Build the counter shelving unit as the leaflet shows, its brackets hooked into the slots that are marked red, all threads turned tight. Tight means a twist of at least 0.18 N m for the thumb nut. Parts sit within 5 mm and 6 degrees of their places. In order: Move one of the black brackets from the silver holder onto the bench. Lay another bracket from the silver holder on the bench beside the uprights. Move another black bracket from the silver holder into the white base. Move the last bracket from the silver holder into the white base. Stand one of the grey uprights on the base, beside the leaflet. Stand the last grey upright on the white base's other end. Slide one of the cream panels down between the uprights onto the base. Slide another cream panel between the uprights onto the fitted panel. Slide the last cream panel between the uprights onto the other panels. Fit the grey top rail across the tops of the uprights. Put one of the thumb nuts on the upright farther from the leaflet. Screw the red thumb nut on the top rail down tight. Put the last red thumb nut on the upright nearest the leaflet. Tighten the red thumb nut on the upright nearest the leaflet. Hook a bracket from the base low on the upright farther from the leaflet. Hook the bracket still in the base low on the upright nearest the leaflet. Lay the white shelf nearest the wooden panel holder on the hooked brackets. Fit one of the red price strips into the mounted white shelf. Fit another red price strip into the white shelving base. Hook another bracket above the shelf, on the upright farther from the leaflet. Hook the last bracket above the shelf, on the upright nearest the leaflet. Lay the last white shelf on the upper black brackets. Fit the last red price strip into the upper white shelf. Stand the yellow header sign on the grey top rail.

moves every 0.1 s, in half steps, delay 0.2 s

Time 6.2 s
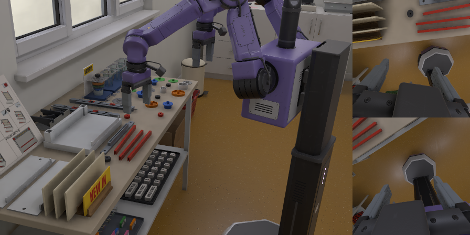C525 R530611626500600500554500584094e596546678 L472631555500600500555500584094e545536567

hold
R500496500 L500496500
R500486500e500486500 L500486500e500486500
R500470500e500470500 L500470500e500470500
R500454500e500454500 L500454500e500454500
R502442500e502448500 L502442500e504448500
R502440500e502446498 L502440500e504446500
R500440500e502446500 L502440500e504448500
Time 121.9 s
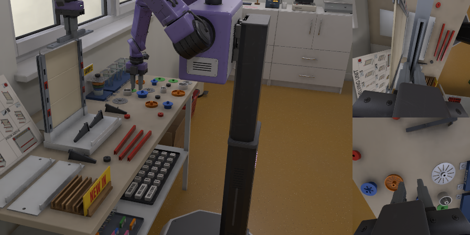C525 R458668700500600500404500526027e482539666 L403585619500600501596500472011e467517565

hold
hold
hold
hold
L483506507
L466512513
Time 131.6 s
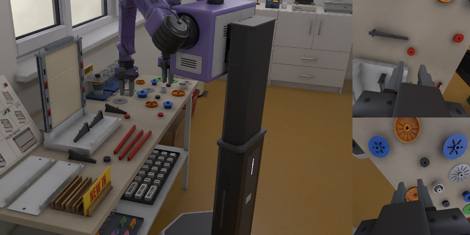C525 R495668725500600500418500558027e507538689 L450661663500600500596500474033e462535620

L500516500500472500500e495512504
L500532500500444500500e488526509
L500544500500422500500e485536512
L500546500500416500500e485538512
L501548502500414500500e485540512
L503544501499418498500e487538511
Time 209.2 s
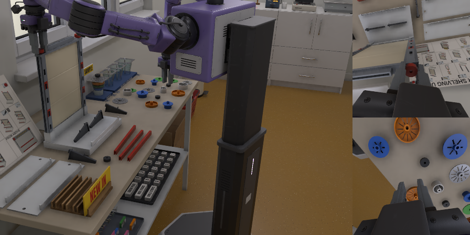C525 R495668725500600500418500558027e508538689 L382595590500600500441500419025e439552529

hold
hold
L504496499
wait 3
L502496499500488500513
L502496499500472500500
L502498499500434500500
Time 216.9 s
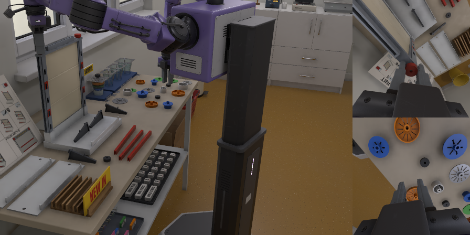C525 R495668725500600500418500558027e508538689 L382595590500600499534500406026e440549530

L502498499500548500500
L502498499502546499500
L502498499502550499500
L502498499500570500500
L502498499501586502500
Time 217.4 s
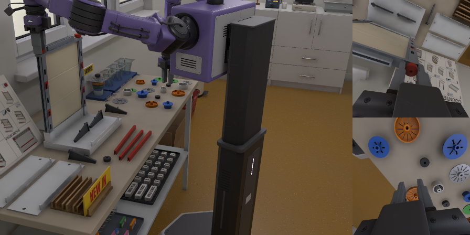C525 R495668725500600500418500558027e508538689 L383595590500600499486500401026e440550529

L502498499501570502500
hold
L499498498
hold
hold
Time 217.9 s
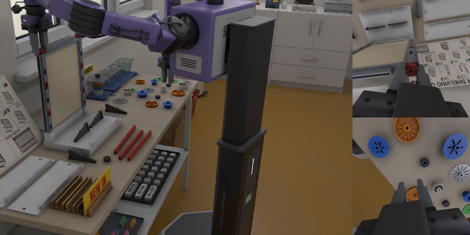C525 R495668725500600500418500558027e508538689 L383595590500600500442499419026e439552529

L500498500500488500512
L502498499500472500500
L502498499500434500500
L502498499502400499500e501492502
L500500500500378500500
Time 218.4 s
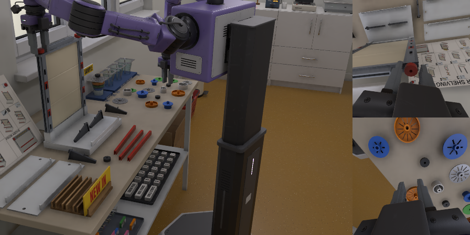C525 R495668725500600500418500558027e508538689 L383595590500600500447499415038e439552529

L500500500500370500500
L500500500500368500500
L500498500500366500500
L500498500500366500500e506480504
L501498502500366500500
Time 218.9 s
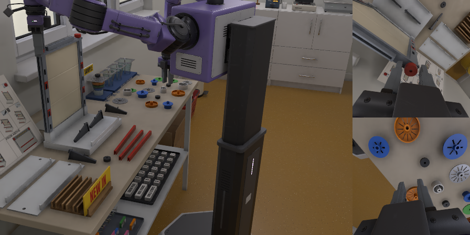C525 R495668725500600500418500558027e508538689 L383595590500600500529500404038e440549529

L501500502500366500500
L500500500499368498500e507476506
L500500500499368498500
L502500499500368500500
L500500500500366500500
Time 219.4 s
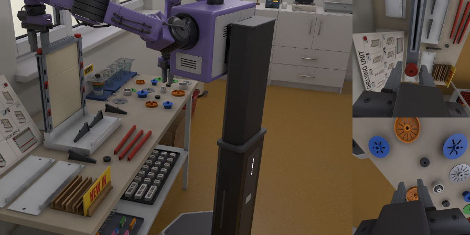C525 R495668725500600500418500558027e508538689 L383595590500600500597500474038e442543531

L502498499500366500500e513466512
L500498500500366500500
L500498500500366500500
L500500500500368500500e516458522
L500500500500368500500
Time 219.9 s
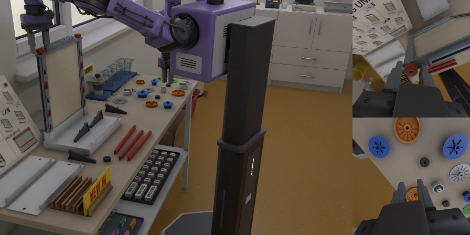C525 R495668725500600500418500558027e508538689 L383595590500600500573500568038e444536533

L500500500500368500500e517458528
L501498502500366500500
L501498502500366500500e520456537
L500498500500366500500
L500500500500368500500
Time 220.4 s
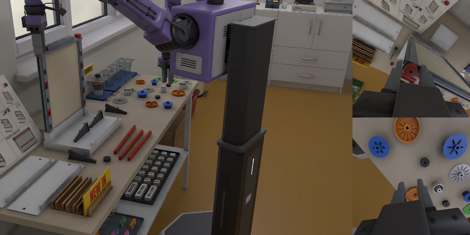C525 R495668725500600500418500558027e507538689 L383595590500600500481500598038e448526539

L500500500500374500500e522462547
L500500500500412500500
hold
hold
L499500498500498500500
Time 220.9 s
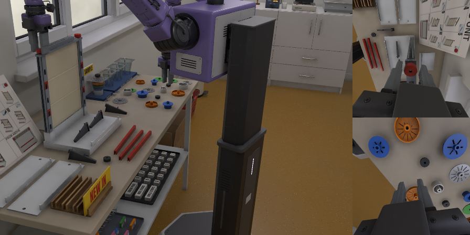C525 R495668725500600500418500558027e508538689 L383595590500600500410500543038e453517549

hold
L503498501500500500462
L503500501
hold
L500500500
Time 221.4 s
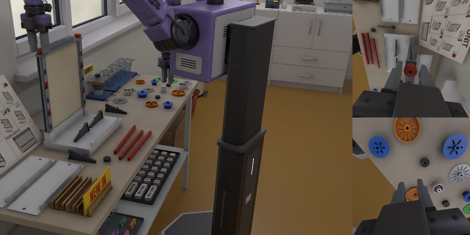C525 R495668725500600500418500558027e508538689 L382595590500600500407500537031e453517550

L500500500500508500500
L500500500500546500500
L500500500500592500500e485528461
L500500500502624499500
L500500500502630499500e476546447
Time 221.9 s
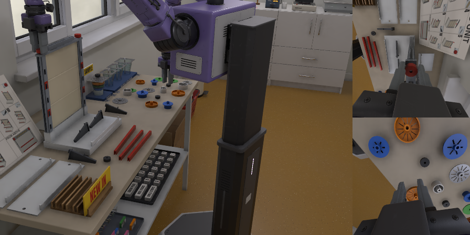C525 R495668725500600500418500558027e508538689 L383595590500600500414500550027e453517549

L500500500502612499500
L500500500501588502500
L502500499501570502500
L502500499502564499500e490526478
L500498500502564499500
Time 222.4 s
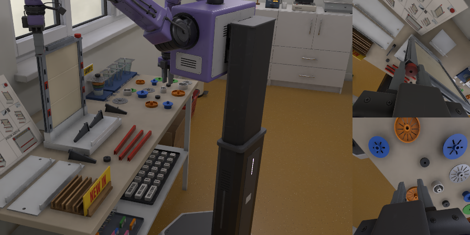C525 R495668725500600500418500558027e507538689 L383595590500600500480500598027e448525540

L500498500502564499500
L500498500502562499500
L502498499500562500500e492526484
L502498499503562501500
L502498499502562499500
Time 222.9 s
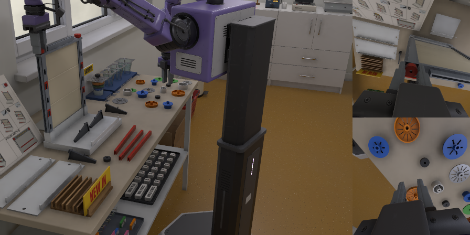C525 R495668725500600500418500558027e507538689 L382595590500600500528500596027e446530536

L500498500502562499500
L500498500500562500500
L502498499500562500500
L502498499500564500500e491524488
L502498499502564499500
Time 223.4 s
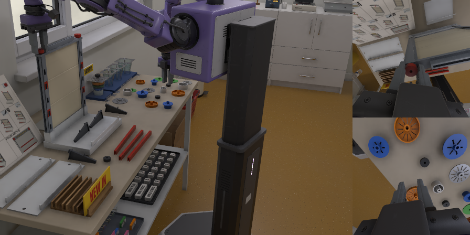C525 R495668725500600500418500558027e508538689 L382595590500600500569500573027e445535534

L502498499502562499500
L502498499502562499500
L502498499500562500500
L502498499500562500500
L502498499500562500500
